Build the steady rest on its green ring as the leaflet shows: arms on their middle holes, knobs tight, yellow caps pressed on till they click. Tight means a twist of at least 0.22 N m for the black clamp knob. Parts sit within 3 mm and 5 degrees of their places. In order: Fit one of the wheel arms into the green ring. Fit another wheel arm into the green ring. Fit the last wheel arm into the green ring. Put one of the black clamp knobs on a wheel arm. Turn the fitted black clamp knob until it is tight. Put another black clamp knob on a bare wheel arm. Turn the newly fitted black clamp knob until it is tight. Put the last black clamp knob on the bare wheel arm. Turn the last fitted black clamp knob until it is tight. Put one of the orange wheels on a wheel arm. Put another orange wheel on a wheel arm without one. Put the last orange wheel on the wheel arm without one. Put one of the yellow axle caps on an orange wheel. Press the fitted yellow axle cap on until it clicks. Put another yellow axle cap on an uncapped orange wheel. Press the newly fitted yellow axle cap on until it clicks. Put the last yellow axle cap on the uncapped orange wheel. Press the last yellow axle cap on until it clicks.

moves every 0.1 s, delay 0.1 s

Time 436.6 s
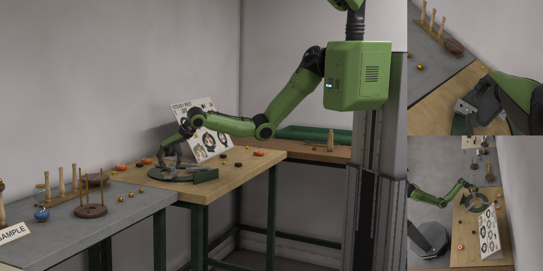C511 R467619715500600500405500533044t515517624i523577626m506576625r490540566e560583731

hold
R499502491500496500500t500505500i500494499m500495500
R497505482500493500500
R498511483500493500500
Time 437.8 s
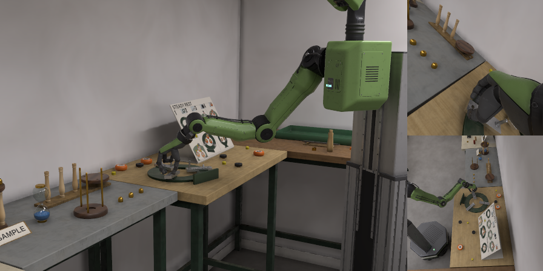C511 R466624709500600500403500523021t515527624i523565625m506563625r490540566e561584727

R500506500500499500500t500504500i500496500m500495500
R500506500t500504500i500496500m500495500
R500505500t500504500i500496500m500495500
R500506500t499504500i500496500m500495500
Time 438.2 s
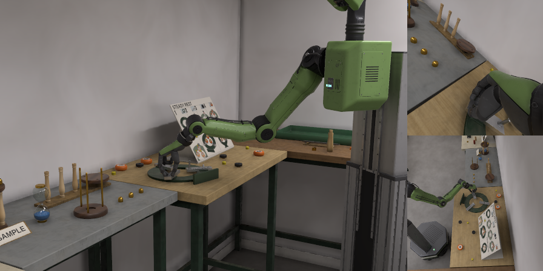C511 R466626709500600500403500522012t516531624i523560625m506556625r490540566e561584727

R500507500500499500500t499505500i500496500m500495500
R500506500t500502500i500496500
R500500500t500500499i500496500
R500500501500501499500i500496500
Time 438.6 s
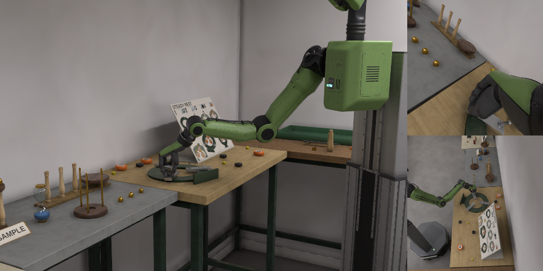C511 R466627709499600500402499521005t515534625i523556625m506551625r490540566e561584726

Rt500499500i500496500
Rt500505500i500500499m500499500r500500499
Rt501506499m500499499r500500497
Rm500498499
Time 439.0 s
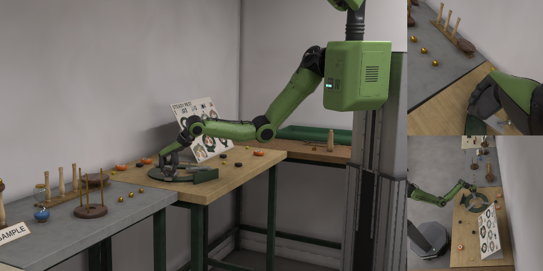C511 R466627709500600500403500522001t515535624i523552625m506550625r490540566e561584727

R499495500t501509497i499498499m500496498r500500497
R500484500500501500500t501512496i499495499m499494497r500500497
R500475500500502500500
R500474500500503500500t499499502i501499502m500502502r500500504
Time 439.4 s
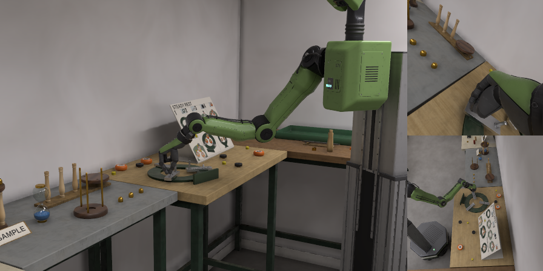C511 R466623709500600500403500523000t516542622i523551624m506548624r490540562e560584727

R500481500t499499502m501503501
R500491500t499501501
Rt500501500i499498499m500500499
Rt500507498i499495498m499496499r500500499
